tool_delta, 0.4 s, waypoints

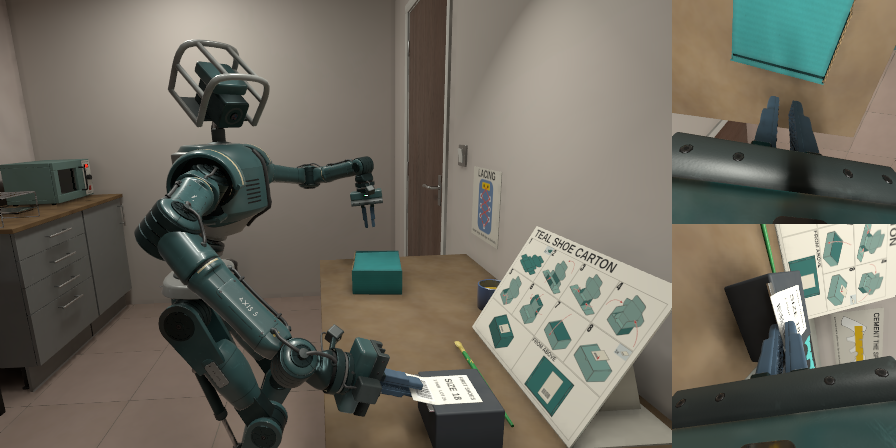R 115 420 619, 91 37 21, 37 -93 1, 5. L 111 329 1460, 11 99 -1, -99 11 9, 14. Base. Camera 507, -1 22 98, 100 3 0

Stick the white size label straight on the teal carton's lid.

R500500500500500500496 B500500500
